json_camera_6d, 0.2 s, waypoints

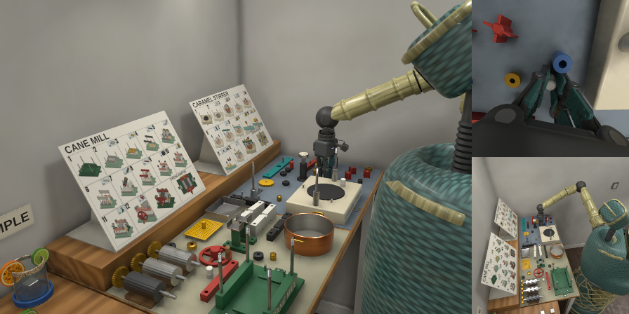R 349 71 1554, 3 94 34, -72 25 -65, 14. Base. Camera 632, -3 -94 -34
{"arm": {"position": [0.349, 0.071, 1.554], "rotation": [0.693, 0.222, -0.686, -0.720, 0.253, -0.646], "gripper": 0.014}, "base": [0.000, 0.000, 0.000]}

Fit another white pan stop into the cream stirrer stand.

{"arm": {"position": [0.348, 0.060, 1.549], "rotation": [0.693, 0.223, -0.686, -0.720, 0.254, -0.645], "gripper": 0.009}, "base": [0.000, 0.000, 0.000]}
